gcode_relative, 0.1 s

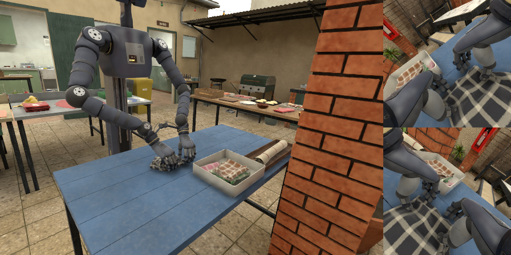R 508 -119 29, 5 16 -99, 99 12 7, 44, tips 15 17 125, 21 76 125, 4 76 125, -13 77 122, -28 78 109. L 518 -26 27, -1 -16 -99, -92 38 -6, 44, tips 15 -17 124, 21 -76 125, 4 -76 125, -13 -77 122, -28 -79 109. Base. Camera 1106 -750 529, -56 76 -32, 79 61 4

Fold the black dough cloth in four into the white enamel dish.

T1 G91 G1 X1.1 Y-0.6 Z3.7 A0.0 B0.0 C0.0 S44.0
T2 G91 G1 X0.1 Y-0.1 Z3.8 A0.0 B0.0 C0.0 S43.9
